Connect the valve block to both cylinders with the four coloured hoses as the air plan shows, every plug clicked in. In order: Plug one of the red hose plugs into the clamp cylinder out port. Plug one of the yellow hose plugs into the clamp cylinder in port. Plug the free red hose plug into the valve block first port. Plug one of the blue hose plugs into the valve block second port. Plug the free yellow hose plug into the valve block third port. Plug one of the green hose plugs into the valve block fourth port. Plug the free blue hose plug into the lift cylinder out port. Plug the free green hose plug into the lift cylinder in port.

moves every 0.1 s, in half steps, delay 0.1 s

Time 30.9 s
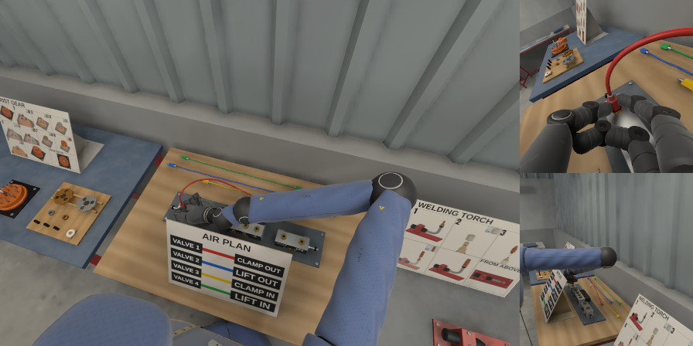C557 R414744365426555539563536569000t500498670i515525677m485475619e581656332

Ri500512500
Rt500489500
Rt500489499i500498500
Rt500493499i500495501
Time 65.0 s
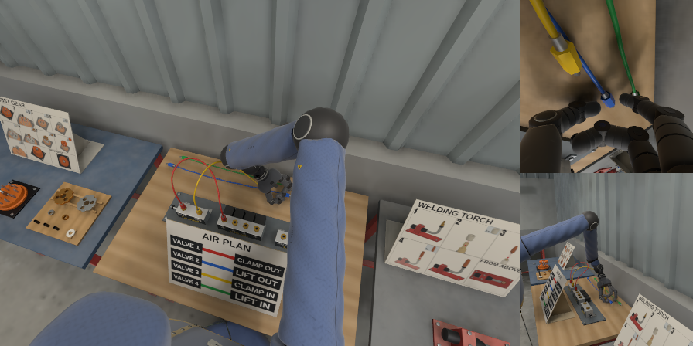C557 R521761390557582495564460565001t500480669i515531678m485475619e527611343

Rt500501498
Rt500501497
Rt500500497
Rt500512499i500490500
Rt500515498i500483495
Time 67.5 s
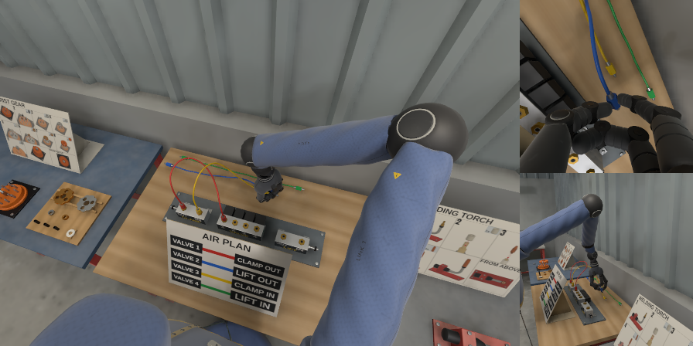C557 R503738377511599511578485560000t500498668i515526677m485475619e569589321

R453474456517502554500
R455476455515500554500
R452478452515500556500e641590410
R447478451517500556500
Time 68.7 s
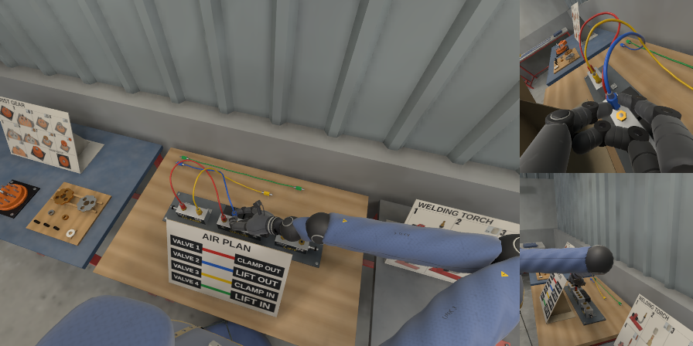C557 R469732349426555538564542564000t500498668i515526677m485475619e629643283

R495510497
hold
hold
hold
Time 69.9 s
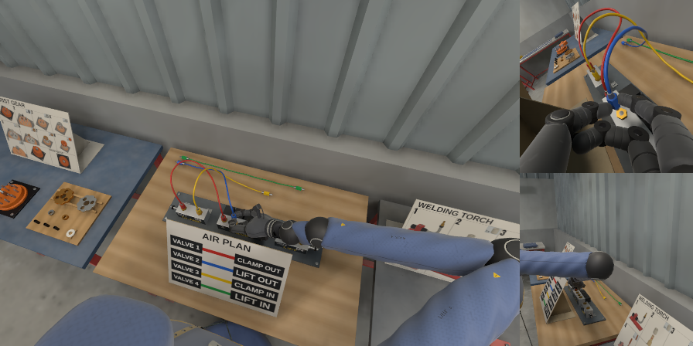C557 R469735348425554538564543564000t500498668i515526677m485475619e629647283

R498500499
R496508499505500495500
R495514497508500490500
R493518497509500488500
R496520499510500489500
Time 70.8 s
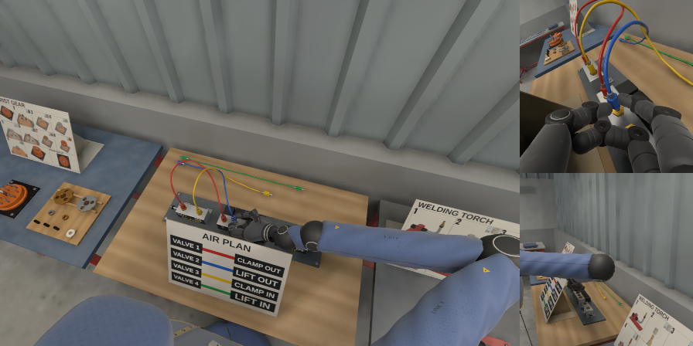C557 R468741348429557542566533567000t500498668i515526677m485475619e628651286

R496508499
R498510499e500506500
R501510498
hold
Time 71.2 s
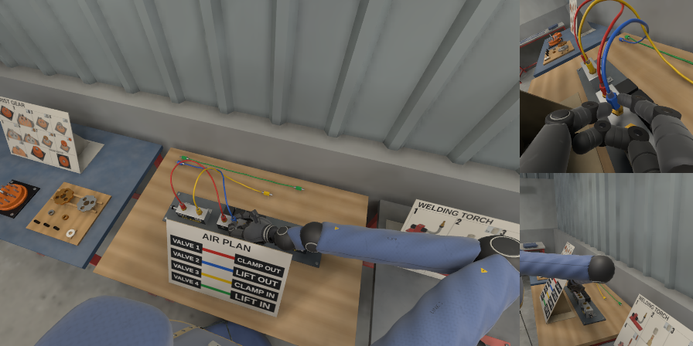C557 R468742348429557542566533567000t500498668i515526677m485475619e627652287

hold
R499508496
hold
hold
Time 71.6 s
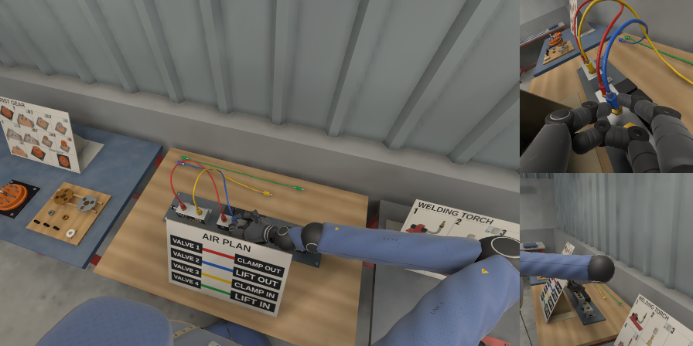C557 R469743348429556542566532568000t500497668i515525676m485475619e628652286

hold
hold
hold
R497496497
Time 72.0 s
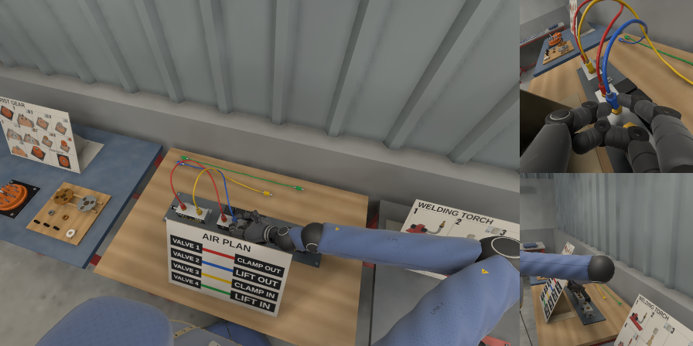C557 R469743348429556543566532568000t500497668i515525676m485475619e628652286

R497484497
R498472499
R498468499
R498474499
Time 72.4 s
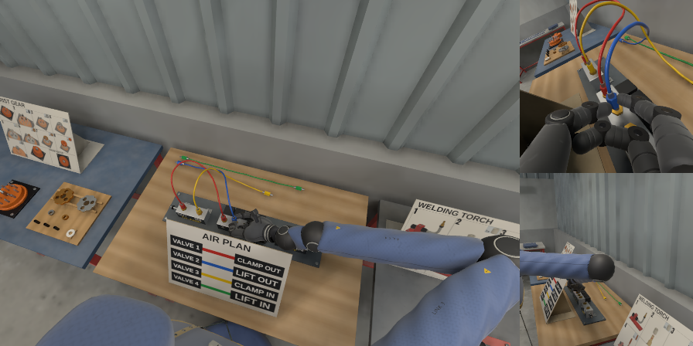C557 R469740348429557542566533567000t500498668i515525676m485475619e628650286

R496482499
hold
R498496499
hold
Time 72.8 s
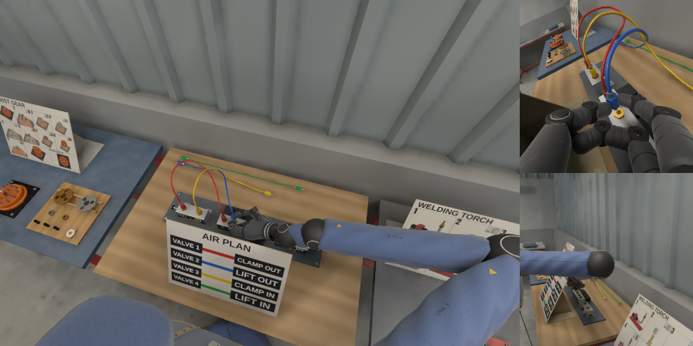C557 R469736348429557542566533567000t500498668i515525676m485475619e628647286

hold
hold
hold
hold
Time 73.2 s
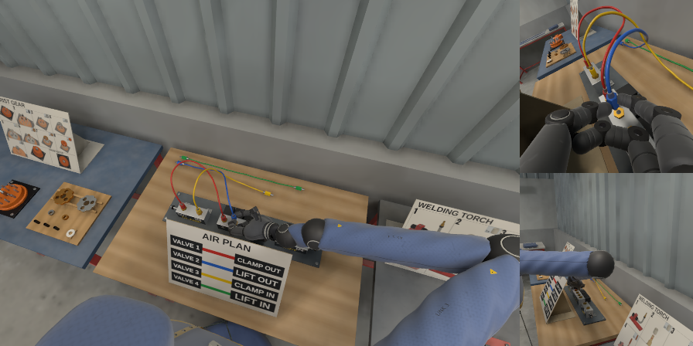C557 R469736348429557542566533567000t500497668i515525676m485475619e628647285

R496504501503494493500e494486508
R495512503505488486500
R493516506504484483500
R495518503502484483500
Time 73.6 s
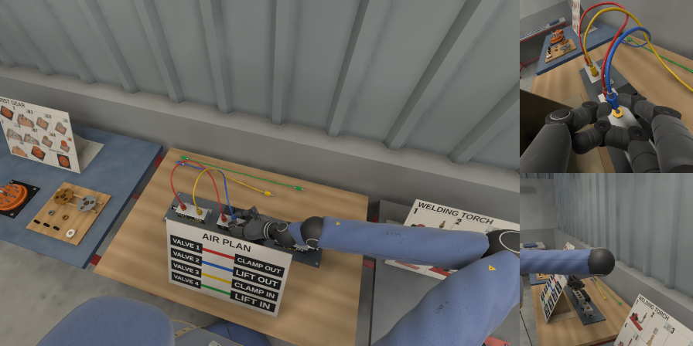C557 R469738348430559540565529570000t500497668i515525677m485475619e626644288

R496516501502490489500
R496514499
R500514498
R500510498
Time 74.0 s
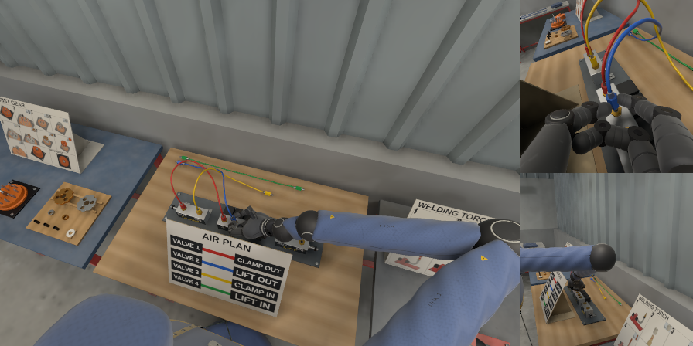C557 R468742349432564536561523575000t500497668i515525677m485475619e623642292

R500508498
R502506500
R504506499
R504506499
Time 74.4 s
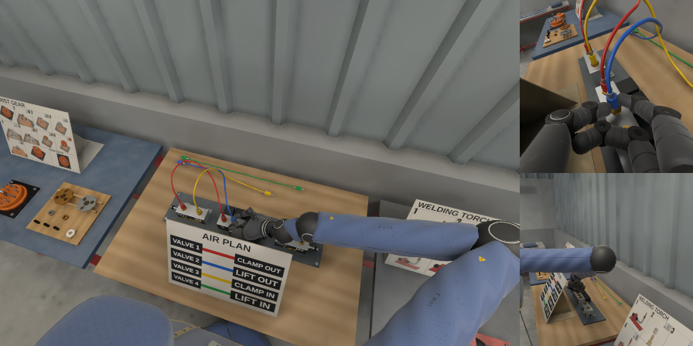C557 R468743349432564536561523576000t500497668i515525677m485475619e624644292

R504506499
hold
hold
hold
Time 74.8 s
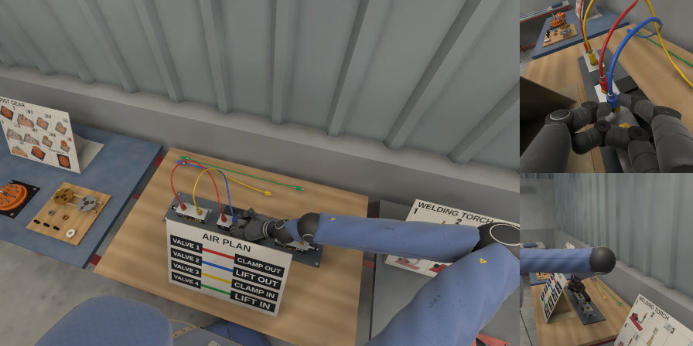C557 R469744349432564536561523576000t500497669i515525677m485475619e624645291

hold
R498504499
R498510499
R498514500e499506502
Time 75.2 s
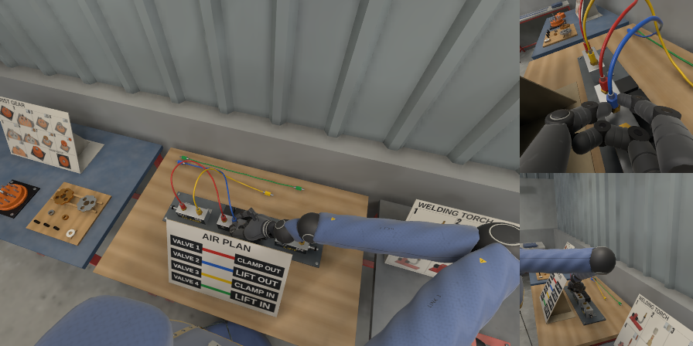C557 R469744349432564536561523576000t500497669i515525677m485475619e624645291

R498516500
R498516500
R498518499
R498518499
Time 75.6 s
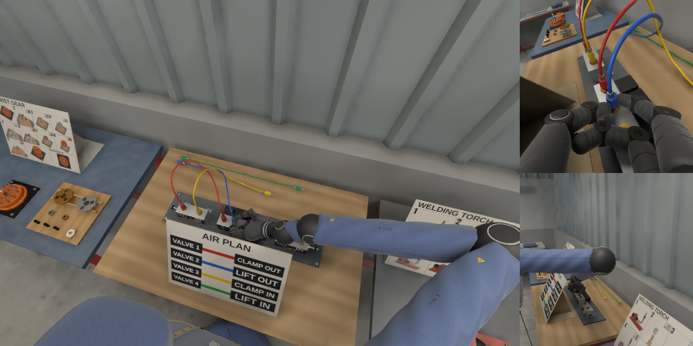C557 R469746349432563536561523576000t500497669i515524676m485475619e624645292

R498516499
hold
R496510499
hold
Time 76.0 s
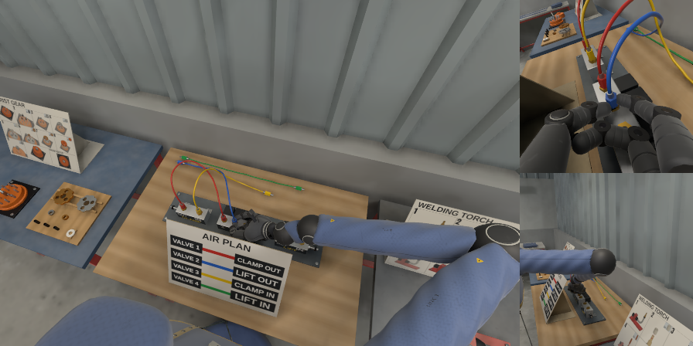C557 R469747349432563536561523576000t500496669i515524675m485475619e624646292

hold
R496504499
R496498499
R496494499
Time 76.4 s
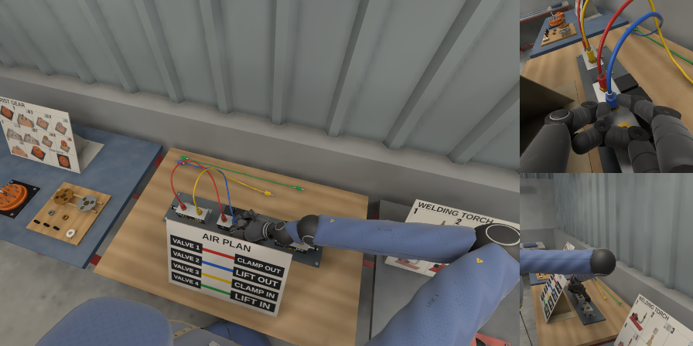C557 R469747349432564536561523576000t500496669i515524675m485475619e624646292

R496492499
hold
hold
hold
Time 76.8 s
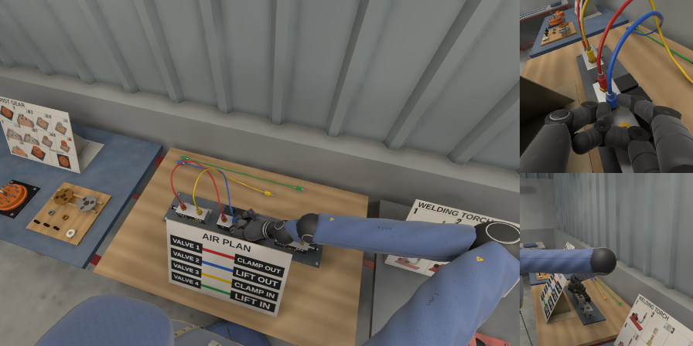C557 R469746349432564536562523575000t500497669i515524676m485475619e624645292

Rt500486502i500510500
Rt500489500i500513501
Rt500489500i500515501
Rt500489499i500509502
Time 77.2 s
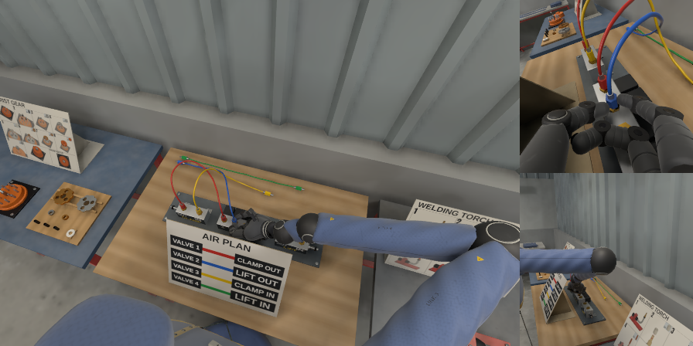C557 R469746349432564536562523575000t500490669i515530676m485475619e624645292

Rt500491500i500498501
R500500498t500494500i500494501
Rt500499500i500493500
hold
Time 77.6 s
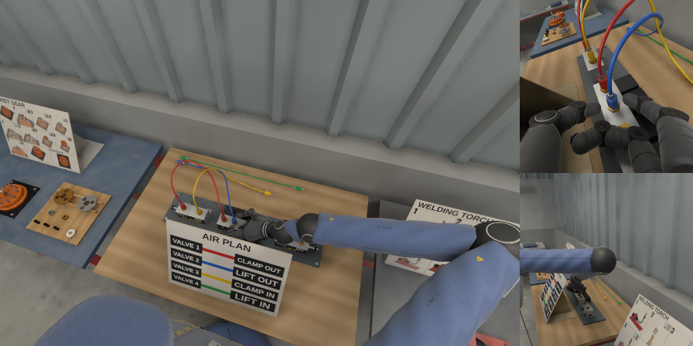C557 R469746349432564536562523575003t500479669i515535678m485475619e624645292

hold
R516482498496500493500i500499500
R535466502492502485500
R546464522483506469500e478416513
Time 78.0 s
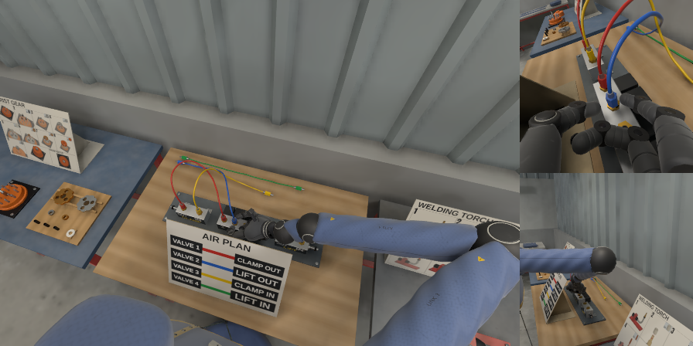C557 R470745349433566535562523575001t500480669i515531678m485475619e624643291

R550472546475510454500e442404552
R543478560472512449500
R532484560474512449500
R525488554476512450500
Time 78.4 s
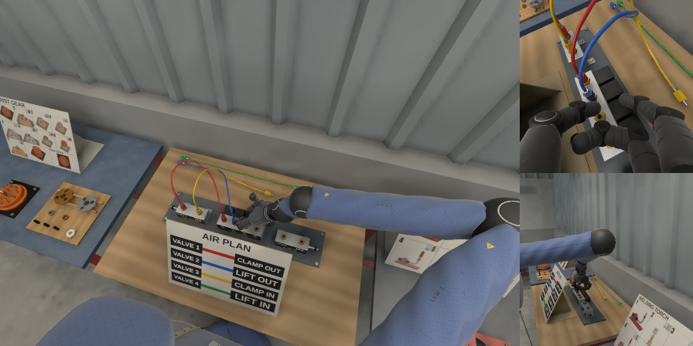C557 R481740356455585527571516568001t500480669i515531678m485475619e614623300

R522492548478512450500
R519494547478512452500
R515496548478512452500e344434579
R513498548480512451500
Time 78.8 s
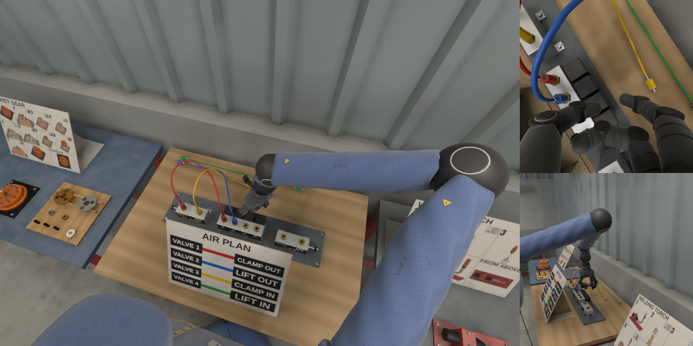C557 R487739367487598514579502561001t500480669i515531678m485475619e587604317

R511500549481512453500
R513504548481512455500
R516506550483510455500
R518510549485510454500
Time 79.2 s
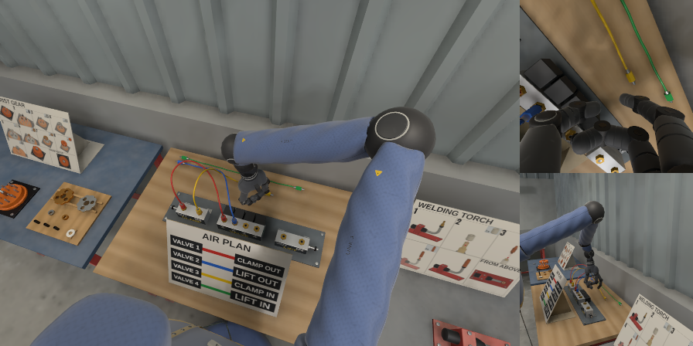C557 R491740377518598500582485555001t500480669i515531678m485475619e556597331

R517516554485510454500
R520524559486508456500e342572555
R515530548489506463500
R509534529495504477500e403552525
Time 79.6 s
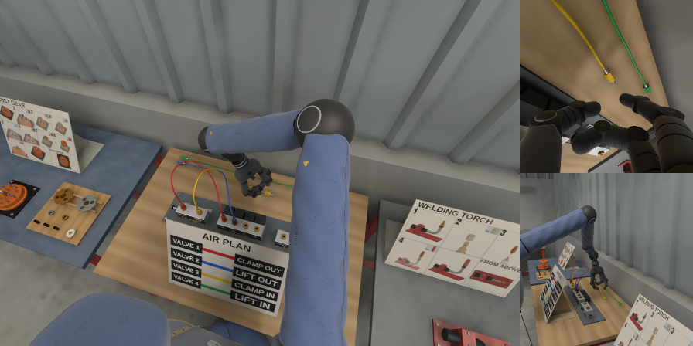C557 R496743388547588487578466552001t500480669i515531678m485475619e524604342

R505528511e432520510
R502516501e455502502
R500506500501500498500e469498499
Re475498500
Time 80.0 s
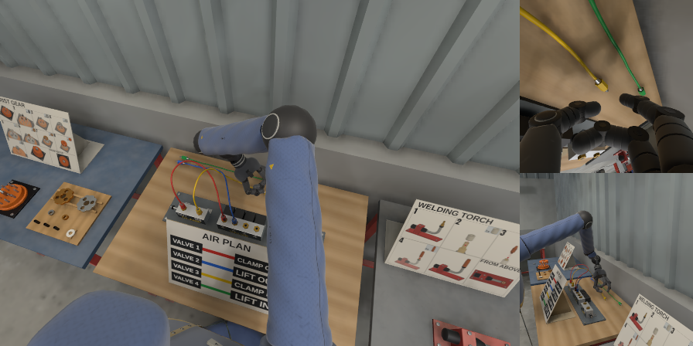C557 R498749392555582483576460552001t500480669i515531678m485475619e509609344

hold
R500498500
hold
hold
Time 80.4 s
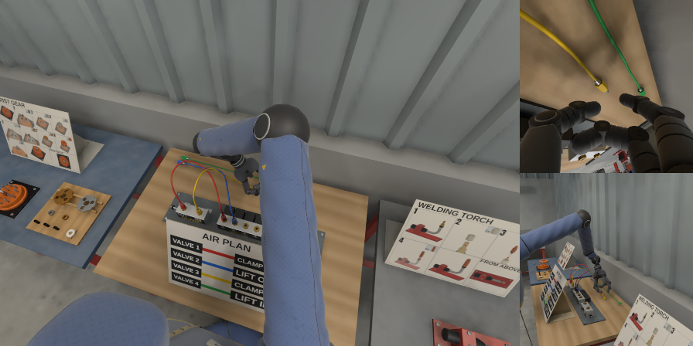C557 R498750393555582483576459551001t500480669i515531678m485475619e506608344

hold
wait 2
R500496498
hold
hold
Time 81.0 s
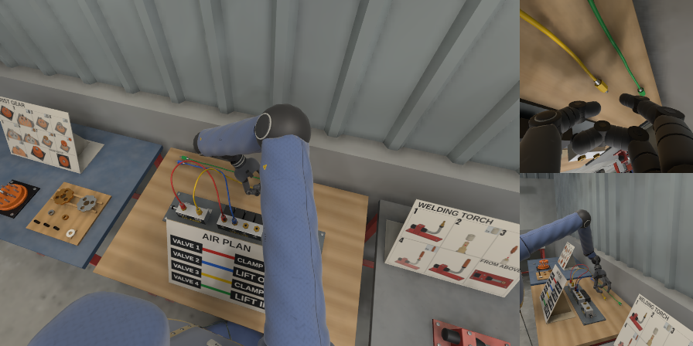C557 R498750392555582483576459551001t500480669i515531678m485475619e507608344

hold
R501510496500492500500
R505522495500486500500
R506532492502480501500
R504532493502480501500
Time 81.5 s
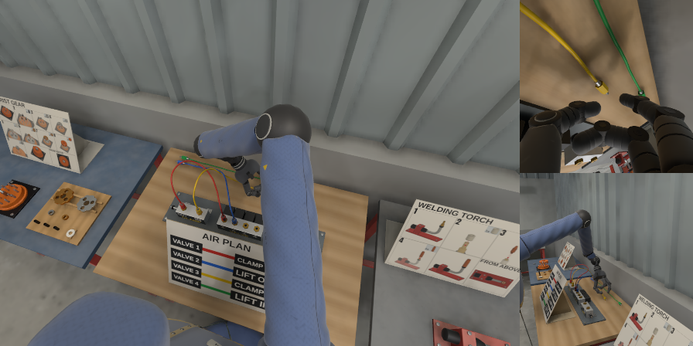C557 R499752392556582486573460555001t500480669i515531678m485475619e507609344

R503534493500486500500
R501532498500492500500
R500526498
R500514498
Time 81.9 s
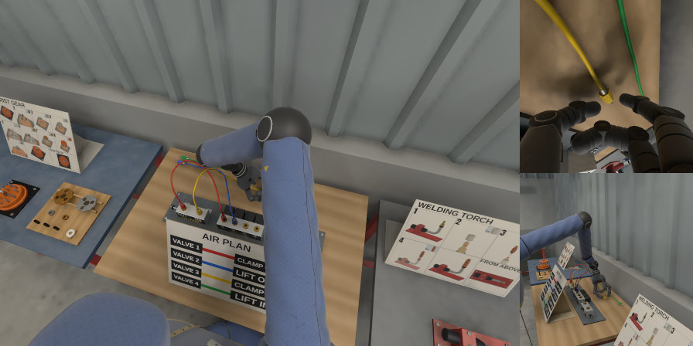C557 R500760392557582492567460562001t500480669i515531678m485475619e508612345

R500504498
Rt500500499
Rt500501497
Rt500500497
Rt500512498i500490500
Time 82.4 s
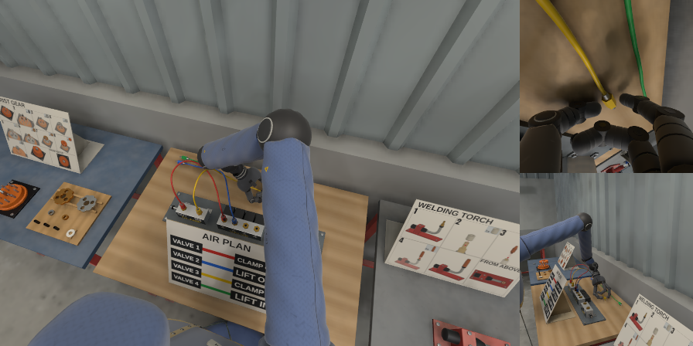C557 R500762392557582493567460563000t500481666i515531678m485475619e508613345

Rt500516498i500483496
Ri500483495
Rt500516496i500483494
Rt500518493i500482493
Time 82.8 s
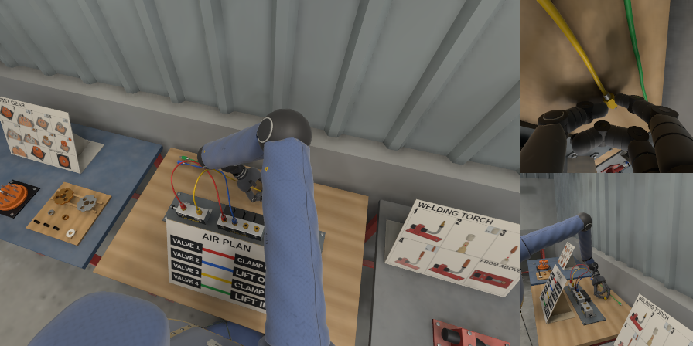C557 R500762392557582493567460563000t500492667i515522677m485475619e508613345

Rt500520489
Rt500521489
Rt500520488
Rt500520488
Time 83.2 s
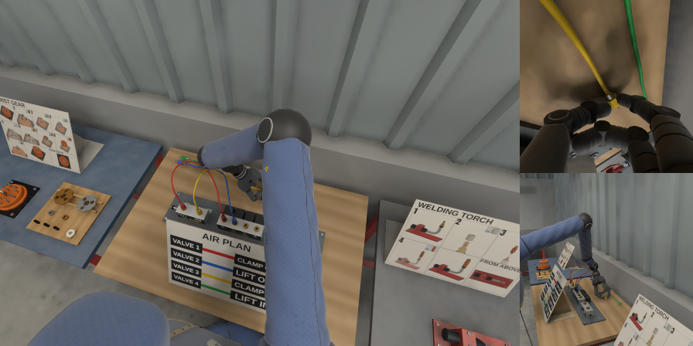C557 R500762392557582493567460563000t500497668i515526677m485475619e508613345

Rt500520488
hold
hold
hold
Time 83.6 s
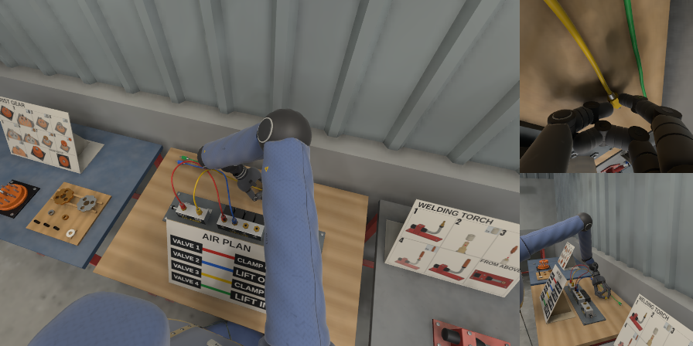C557 R500762392557582493567460563000t500500668i515528678m485476619e508613345

R497474497503500505500
R496448493505500511500e537446481
R493434479507500523500e568416468
R486434466512500532500e609414458
